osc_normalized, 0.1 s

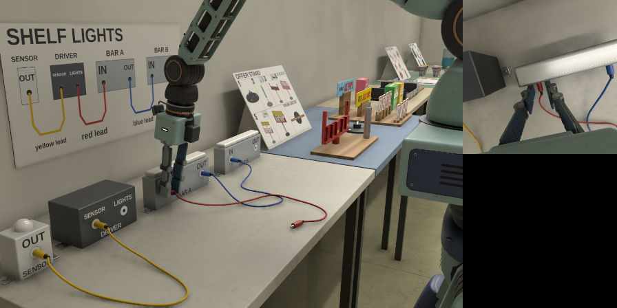R 642 -20 836, 17 1 -99, 1 -100 -1, 28. Base. Camera -6 778 1200, 50 -83 -27, -86 -52 0

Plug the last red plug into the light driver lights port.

[-0.031, 0.002, 0.050, 0.000, 0.000, 0.000, 0.59, 0.000, 0.000, 0.000]
